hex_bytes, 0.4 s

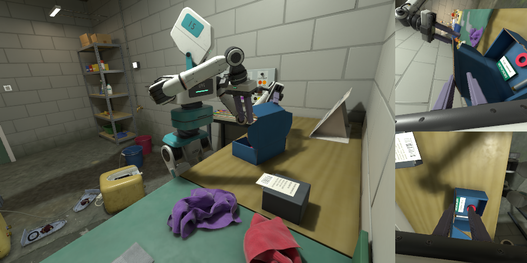R 193 204 728, 24 95 20, -57 -2 82, 36. L 378 192 899, -37 26 -89, -26 90 37, 30. Base. Camera 437, -2 32 95, 100 6 0

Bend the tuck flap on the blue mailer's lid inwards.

800800800800800800B8D7CD7E152778F7DE7B2C3F800800800
